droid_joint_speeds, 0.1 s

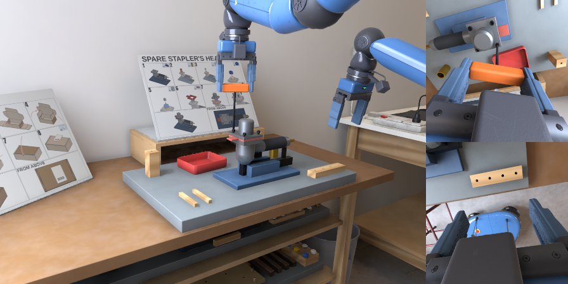R joints -7 9 103 -2 -101 8, 526 -169 202, 20 0 -98, -3 -100 0, 94. L joints -11 51 50 0 -102 165, 696 102 295, 0 0 -100, 44 90 0, 75. Torso joints 845. Base. Camera -102 741 419, 79 -56 -27, -58 -82 2

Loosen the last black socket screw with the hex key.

[0.00, 0.02, -0.03, 0.00, 0.01, 0.00, 0.00, 0.01, 0.02, -0.06, 0.01, 0.02, -2.02, 0.30, 0.000, 0.000, 0.000, 0.00]
